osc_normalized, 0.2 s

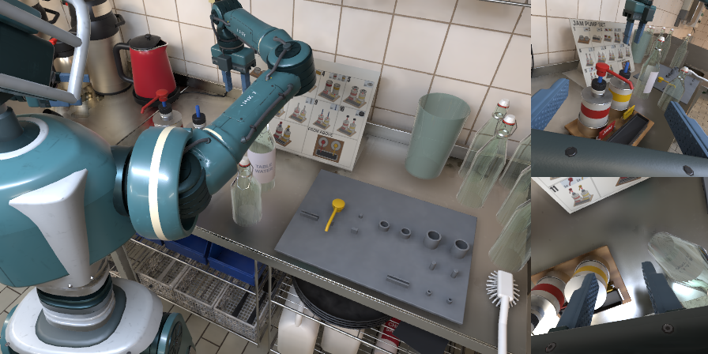R 558 -251 257, 3 -6 -100, -51 -86 4, 50. L 500 164 273, 23 -97 -11, -97 -23 0, 110. Base. Camera -400 -401 819, 73 6 -68, 7 -100 0

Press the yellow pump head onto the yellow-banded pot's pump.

[-0.016, -0.181, -0.048, 0.016, 0.048, -0.014, 0.08, 0.000, 0.000, 0.000, 0.000, 0.000, 0.000, -1.00, 0.000, 0.000, 0.000]
